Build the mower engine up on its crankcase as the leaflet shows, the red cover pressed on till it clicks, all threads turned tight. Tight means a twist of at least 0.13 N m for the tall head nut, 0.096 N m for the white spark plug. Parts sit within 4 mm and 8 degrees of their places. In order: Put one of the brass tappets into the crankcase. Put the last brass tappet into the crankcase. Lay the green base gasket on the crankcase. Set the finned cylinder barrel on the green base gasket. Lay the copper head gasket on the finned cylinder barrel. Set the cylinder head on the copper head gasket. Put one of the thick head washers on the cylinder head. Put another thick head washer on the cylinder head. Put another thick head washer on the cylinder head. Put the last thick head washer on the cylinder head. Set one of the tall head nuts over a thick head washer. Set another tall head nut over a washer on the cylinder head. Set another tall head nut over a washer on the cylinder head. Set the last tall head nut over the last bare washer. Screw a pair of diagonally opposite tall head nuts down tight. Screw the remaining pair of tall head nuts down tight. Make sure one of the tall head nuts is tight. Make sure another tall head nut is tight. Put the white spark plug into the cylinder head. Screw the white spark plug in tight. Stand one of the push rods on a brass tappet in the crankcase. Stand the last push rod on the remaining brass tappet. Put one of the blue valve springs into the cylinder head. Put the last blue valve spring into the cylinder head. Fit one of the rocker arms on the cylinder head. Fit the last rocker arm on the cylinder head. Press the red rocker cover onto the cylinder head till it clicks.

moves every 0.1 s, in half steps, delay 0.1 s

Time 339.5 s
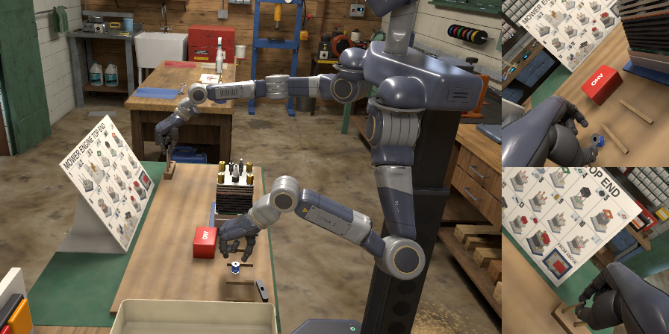C524 R434650614500600500404500473000t515534625i516554626m506543574r490541566l479539560e534594645 L500665479500600500597500475019t514476624i515428625m506456574r490460566l479461560e595644455

R504494500t501511496i501491496
R504472500t501512496i502489496m500500497r500500497l501500497
R503448499m500500497r500500497e496470505
R510434492i502488496m500500497r500500497l501501497e500464509
R524430480m500500497r500500497e507466514
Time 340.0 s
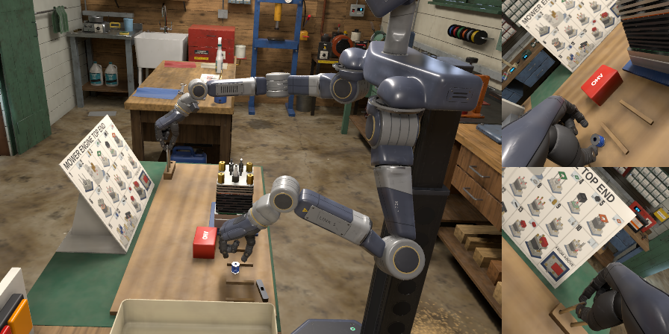C524 R434643614500600500404500473000t515536624i516554626m506543570r490540562l479539556e534589647 L500665479500600500597500475019t514476624i515428625m506456574r490460566l479461560e595644455

R548436458498500499500t502511497m500500497r500500497l500500498e518462524
R569446439m500500497l500500498
R580450431m500500497r500501497l500500498
R583450428
R582450427t502512496m500501498l500501499e511462509
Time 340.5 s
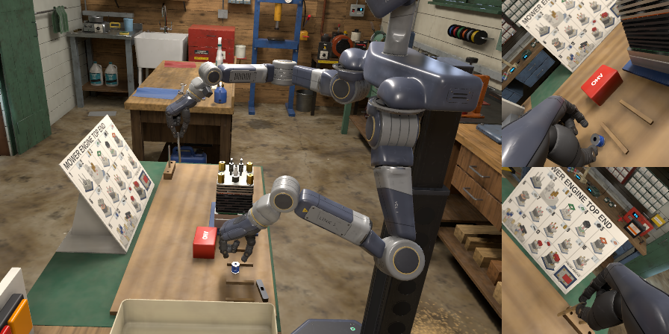C524 R452626598499600500404499473000t515536624i516554626m507544565r490541557l479540552e540579653 L500665479500600500597500475019t514476624i515428625m506456574r490460566l479461560e594644455

R582448427e505454502
R582448427r499501499l500501499
R582448427
R582448427
R582450425e482472481
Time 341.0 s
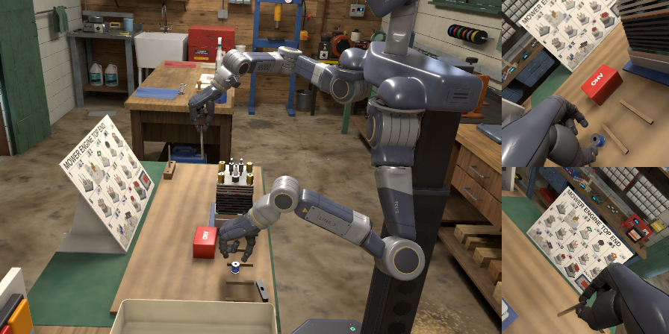C524 R472613580499600500404499473000t515536624i516554626m506545563r490542556l478541551e541568653 L500665479500600500597500475019t514476624i515428625m506456574r490460566l479461560e594644455

R582456427499500502500e474488475
R578462430498500504500e473484472
R565476444498500505500 L502500501
R550492459498500505500
R531508475
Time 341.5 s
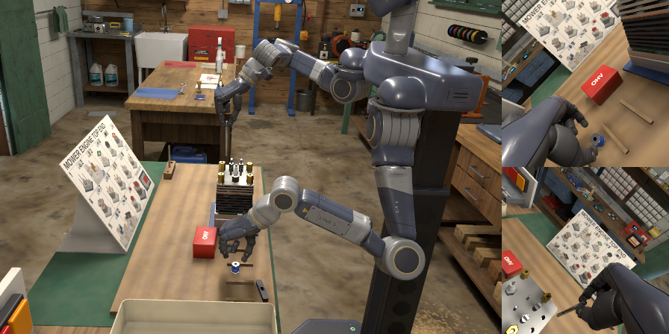C524 R493604561495600498404494474000t515536624i516554626m506545563r490542556l478541551e535563647 L500665479500600501597500475019t514476624i515428625m506456574r490460566l479461560e595644455

R514516489
R505512498
R503504499
hold
hold
